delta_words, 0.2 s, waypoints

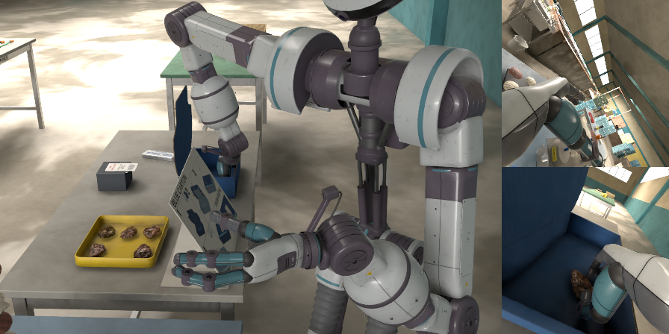R -121 929 2026, -17 99 2, 5 -1 100, 16, tips 24 33 130, 26 83 134, 9 55 81. L -86 490 849, -94 -11 32, 33 -8 94, 119, tips 21 13 152, 30 -130 154, 6 -130 154. Base. Camera 942, 0 39 92, 100 1 0

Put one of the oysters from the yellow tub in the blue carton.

R left 2 down 5 near 1 tipaway 0 close 2t500500503i501498499m500500502 L left 1 away 1 tipaway 0t500500500 B500500500
